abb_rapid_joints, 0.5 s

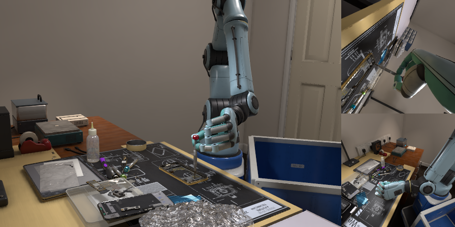R joints -106 -20 42 128 47 -55 -106, 289 507 103, 84 49 -23, -52 86 -4, 0, tips 21 45 128, 22 65 130, 8 53 75, -12 51 66, -26 49 60. Camera 180 1314 361, 21 -96 -21, -98 -21 2
MoveAbsJ [-106.5,-20.0,41.6,127.6,47.3,-55.0,-106.4], vmax, fine, tool0;
g_MoveTo 0.0;
Set_thumb [21.2,45.3,127.9];
Set_index [22.1,64.7,129.5];
Set_middle [8.0,53.4,74.8];
Set_ring [-11.8,50.8,66.4];
Set_little [-26.1,49.4,60.4];

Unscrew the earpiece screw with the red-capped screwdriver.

MoveAbsJ [-89.7,-28.1,45.5,131.0,-1.3,-46.3,-83.7], vmax, fine, tool0;
Set_thumb [22.7,52.4,124.5];
Set_index [23.1,57.6,125.0];
Set_middle [8.0,52.6,75.4];
Set_ring [-11.9,51.0,66.1];
Set_little [-25.2,48.5,60.9];
